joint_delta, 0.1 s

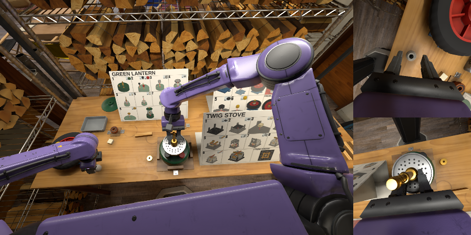R joints 115 12 47 99 -17 -74 78, 364 -34 142, -45 3 -89, 7 100 0, 31. L joints 110 75 37 132 -89 -97 8, 327 358 72, -5 34 -94, 99 12 0, 50. Torso joints 830. Base. Camera 119 -10 713, 54 -8 -84, -15 -99 0

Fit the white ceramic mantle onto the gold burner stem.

R513521479526503567547490 L500499500498500501498500 B500500500
